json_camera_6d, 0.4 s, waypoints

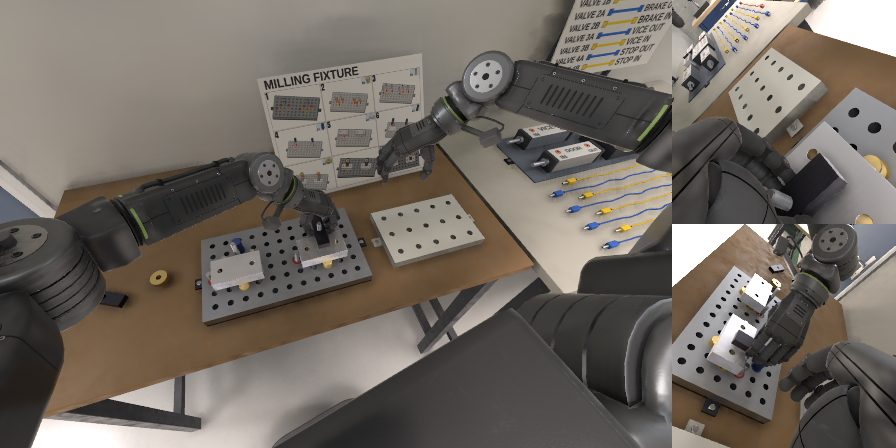R 132 -94 557, 0 61 79, -100 3 -2, 63, tips 13 2 104, 18 77 105, 3 77 105, -11 77 102, -24 79 90. L -35 13 626, 0 61 79, -97 19 -15, 23, tips 14 -21 104, 18 -57 105, 3 -56 105, -11 -56 103, -23 -53 92. Base. Camera 580, 0 -61 -79
{"right": {"position": [0.132, -0.094, 0.557], "rotation": [0.034, 0.792, -0.610, -0.999, 0.026, -0.023], "gripper": 0.063, "thumb": [0.013, 0.002, 0.104], "index": [0.018, 0.077, 0.105], "middle": [0.003, 0.077, 0.105], "ring": [-0.011, 0.077, 0.102], "little": [-0.024, 0.079, 0.090]}, "left": {"position": [-0.035, 0.013, 0.626], "rotation": [0.238, 0.770, -0.592, -0.971, 0.187, -0.147], "gripper": 0.023, "thumb": [0.014, -0.021, 0.104], "index": [0.018, -0.057, 0.105], "middle": [0.003, -0.056, 0.105], "ring": [-0.011, -0.056, 0.103], "little": [-0.023, -0.053, 0.092]}, "base": [0.000, 0.000, 0.000]}

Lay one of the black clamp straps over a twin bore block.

{"right": {"position": [0.133, -0.094, 0.557], "rotation": [0.034, 0.792, -0.609, -0.999, 0.026, -0.022], "gripper": 0.063, "thumb": [0.012, 0.002, 0.104], "index": [0.018, 0.077, 0.105], "middle": [0.003, 0.077, 0.105], "ring": [-0.011, 0.077, 0.102], "little": [-0.024, 0.079, 0.090]}, "left": {"position": [-0.075, -0.012, 0.573], "rotation": [0.388, 0.730, -0.563, -0.922, 0.305, -0.240], "gripper": 0.034, "thumb": [0.012, -0.016, 0.104], "index": [0.018, -0.062, 0.105], "middle": [0.003, -0.062, 0.105], "ring": [-0.011, -0.063, 0.103], "little": [-0.023, -0.064, 0.092]}, "base": [0.000, 0.000, 0.000]}
